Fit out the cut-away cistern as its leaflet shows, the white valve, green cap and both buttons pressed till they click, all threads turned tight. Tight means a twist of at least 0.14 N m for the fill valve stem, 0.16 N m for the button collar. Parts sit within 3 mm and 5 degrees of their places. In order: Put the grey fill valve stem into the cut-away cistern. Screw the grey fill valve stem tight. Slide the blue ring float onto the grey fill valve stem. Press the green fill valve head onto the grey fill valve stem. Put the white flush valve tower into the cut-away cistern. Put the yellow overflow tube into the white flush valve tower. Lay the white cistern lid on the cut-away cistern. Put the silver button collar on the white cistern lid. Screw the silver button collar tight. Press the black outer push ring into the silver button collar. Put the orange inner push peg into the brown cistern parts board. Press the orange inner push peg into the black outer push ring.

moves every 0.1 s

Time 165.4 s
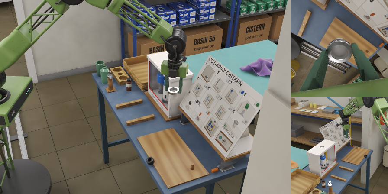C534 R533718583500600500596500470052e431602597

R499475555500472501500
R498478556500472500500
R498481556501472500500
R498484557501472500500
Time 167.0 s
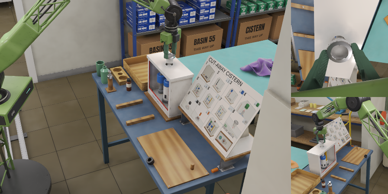C534 R532711654500600500567500574052e429600636

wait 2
R500501500
R500503500
R499505500500500501500
R499505500
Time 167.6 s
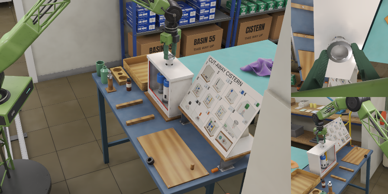C534 R532712654499600500567501574052e429600636

R500505500
R500505500
R500506500
R500506500
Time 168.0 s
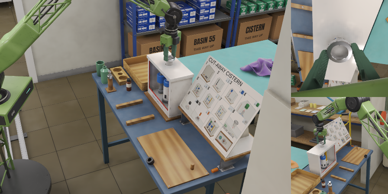C534 R532714654499600500567501574052e430601636

R500505500
R500505500
R500506500
R500506500
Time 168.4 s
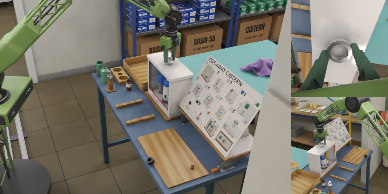C534 R532717654499600500567501574052e431602637

R500505500
R500504500
R500505500
R500505500
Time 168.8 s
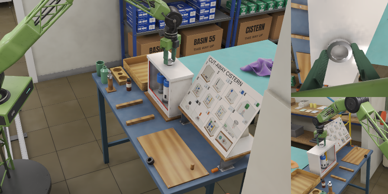C534 R532719654499600500567501574052e432603637

R500504500
R500500500
hold
hold
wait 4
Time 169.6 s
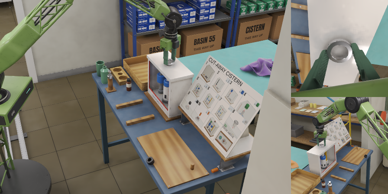C534 R532719654499600500567501574052e432603637

R500501500500503500500
R500501500500517500500
R500501500500533500500
R500501500500540500500
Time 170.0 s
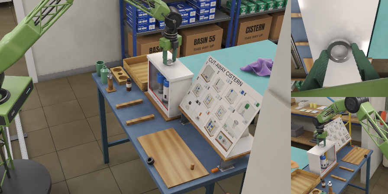C534 R532719654499600500584501554052e432603637

R500501500500541500500
R500501500500541500500
R500501500500540500500
R500501500500540500500
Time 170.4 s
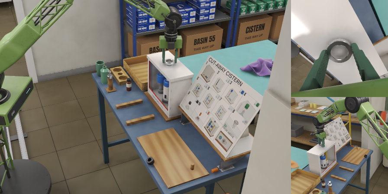C534 R532719654499600500600501495052e432603636

R501501500500541500500
R501501500500541500500
R500501499500540500500
R500501499500540500500
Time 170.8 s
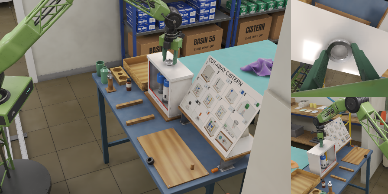C534 R532719654500600501578501437052e431603636

R500501499500541500500
R500501500500541500500
R500501499500540500500
R500501499500539500500
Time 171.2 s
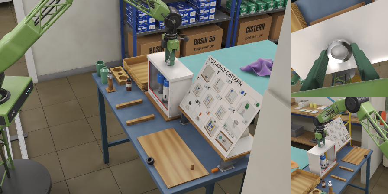C534 R532719654500600501527501404052e431602636

R500501499500539500500
R500501499500539500500
R500501499500539500500
R500501499500538500500
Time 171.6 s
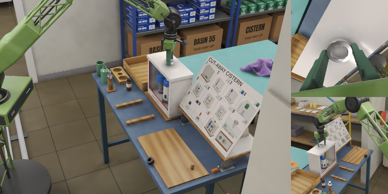C534 R532719654501600501467501405052e431602636

R500501499500538500500
R500501499500539500500
R500501499500539500500
R500501499500539500500
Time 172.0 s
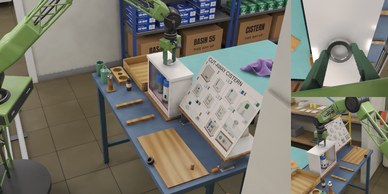C534 R532719654501600500420501440052e431602636

R500501499500539500500
R499501499500539500500
R499501499500539500500
R499501499500539500500
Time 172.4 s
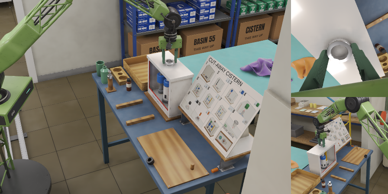C534 R532719654501600500401501488052e431602637

R499501499500539500500
R499501499500538500500
R499501499500539500500
R499501500500540500500
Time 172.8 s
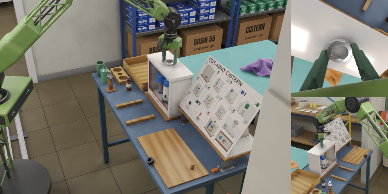C534 R532720654501600499415501553052e431602637

R499501500500541500500
R499501500500541500500
R500501499500534500500
R500501499500518500500
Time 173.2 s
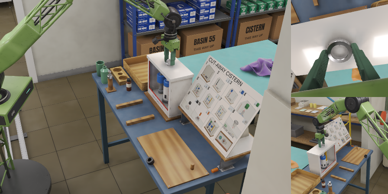C534 R532720654500600499459501591052e431602637

hold
hold
R499501500500500500511
hold
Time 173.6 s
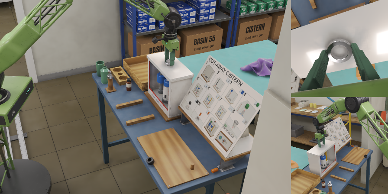C534 R532720654500600499463501593054e431602637

hold
hold
R501500500500498500500
R501500500500486500500
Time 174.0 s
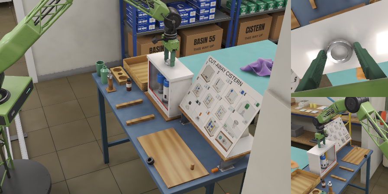C534 R532720654500600499462501593063e431602637

R501500500501471500500
R500499500501463500500
R500499500500461500500
R500500500500460500500
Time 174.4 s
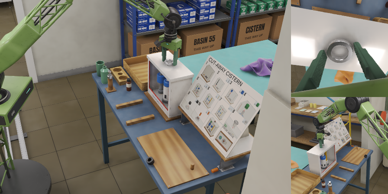C534 R532720654500600500422500562063e431602636

R500501500500460500500
R500500500500460500500
R500500500500460500500
R500500500500460500500
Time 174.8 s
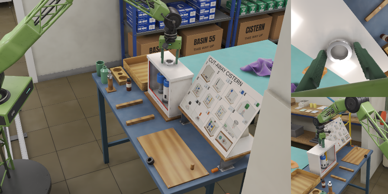C534 R532720654500600500400500505063e431602636

R500500500500460500500
R500500500500460500500
R500500500500460500500
R500500500500460500500
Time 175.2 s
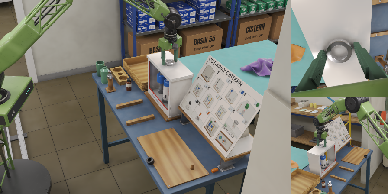C534 R532720654500600500416500446063e431602636

R500500500500460500500
R500500500500460500500
R500500500500460500500
R500500500500460500500
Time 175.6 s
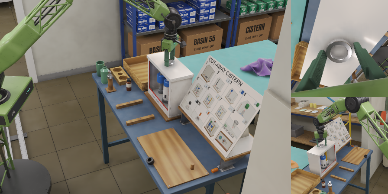C534 R532720654500600500463500407063e431603636

R500500500500460500500
R500500500500460500500
R500500500500460500500
R500500500500460500500
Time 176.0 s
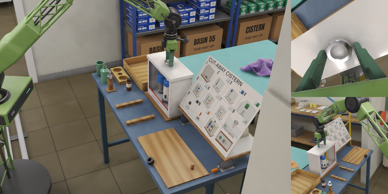C534 R532720654500600500524500403063e431603636

R500500500500460500500
R500500500500460500500
R500500500500460500500
R500500500500460500500
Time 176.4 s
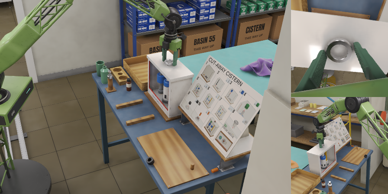C534 R532720654500600500576501435063e432603636

R500500500500460499500
R500500500500460499500
R500500500500460500500
R500500500500460500500
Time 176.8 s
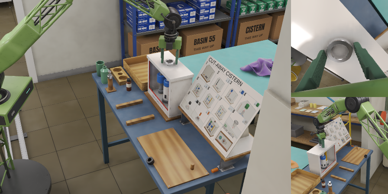C534 R532720654500600500600500491063e431603636

R500500500500460500500
R500499500500462500500
R500500500500476500500
R500500500500491500500
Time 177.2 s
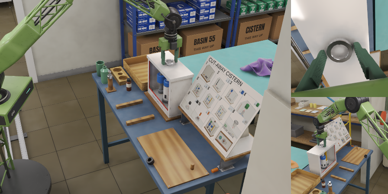C534 R532720654500600500591500541063e431603636

R500500500
R500501500500500500460
R500500500500501500460
R500499500500501500460
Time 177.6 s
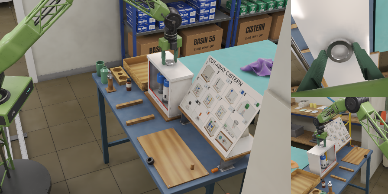C534 R532720654500600500591500542054e431603636

R500500500500500500460
R500500500500500500490
R500500500500500500490
R500500500500502500490
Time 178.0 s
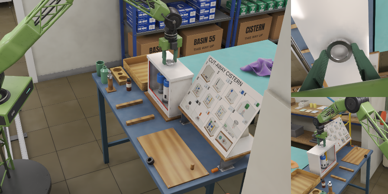C534 R532720654500600500591500542052e431603636

R500500500500516500500
R500500500500531500500
R500500500500538500500
R500500500500540500500
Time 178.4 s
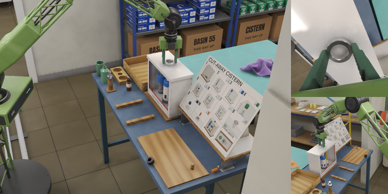C534 R532720654500600500600500504052e431603636

R500500500500540500500
R500500500500540500500
R500500500500540500500
R500500500500540500500
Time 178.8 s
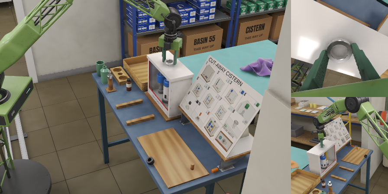C534 R532720654500600500584500445052e431603636

R500500500500541500500
R500500500500541500500
R500500500500540500500
R500500500500540500500
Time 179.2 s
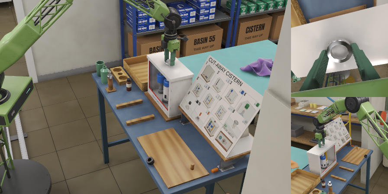C534 R532720654500600500536500407052e431602637

R500500500500540500500
R500500500500540500500
R500500500500540500500
R500500499500540500500
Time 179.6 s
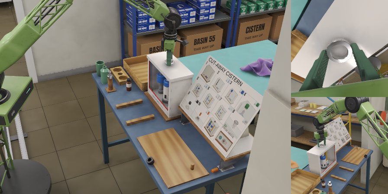C534 R532720654500600500475500403052e431603637

R500500499500540500500
R500500499500540500500
R500500500500540500500
R500500500500540500500
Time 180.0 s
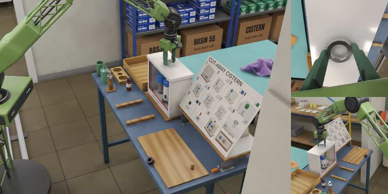C534 R532720654500600500424500435052e431603637

R500500499500540500500
R500500499500540500500
R500500499500540500500
R500500499500540500500
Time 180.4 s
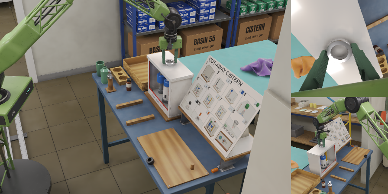C534 R532720654500600500400500491052e431603637

R500500499500540500500
R500500499500540500500
R500500499500541500500
R500500499500541500500
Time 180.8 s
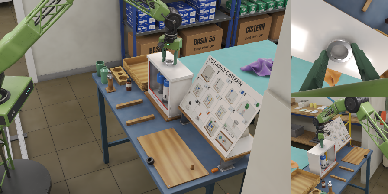C534 R532720654500600500414500551052e432603637

R499500499500540500500
R499500499500540500500
R499500499500536500500
R499500499500521500500
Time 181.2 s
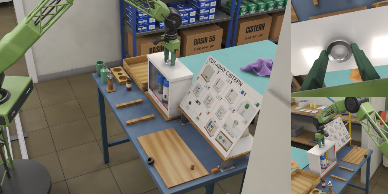C534 R532720654500600500457500590052e432603637

hold
R499500499500501500500
hold
hold
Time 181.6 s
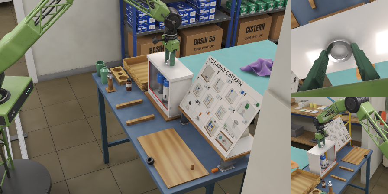C534 R532720654500600500463500593052e431603637

R500500500500500500500
hold
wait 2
R500500500500500500510
hold
